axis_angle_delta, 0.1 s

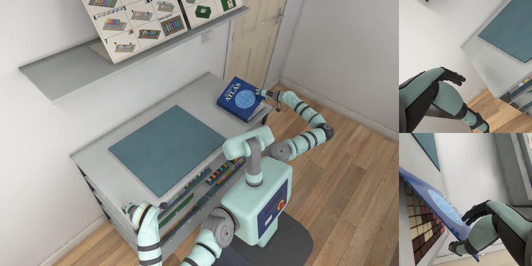R 455 -617 126, 62 -30 -73, 76 46 46, 46, tips 13 9 104, 18 67 105, 3 67 105. L 338 419 197, 0 0 -100, -100 -10 0, 81, tips 13 10 103, 18 -89 104, 3 -90 105. Base. Camera -95 571 1134, 44 -51 -74, -73 -68 3

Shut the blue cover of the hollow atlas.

right position: 0.2 -1.1 -2.6; rotation: 0.87 -0.05 -0.48 8.3; gripper: 5.1; thumb: 0.1 -0.2 0.0; index: 0.0 0.2 0.0; middle: 0.0 0.2 0.0
left position: 0.0 0.0 0.0; rotation: 0.08 0.97 0.21 0.1
base: 0.0 0.0 0.0
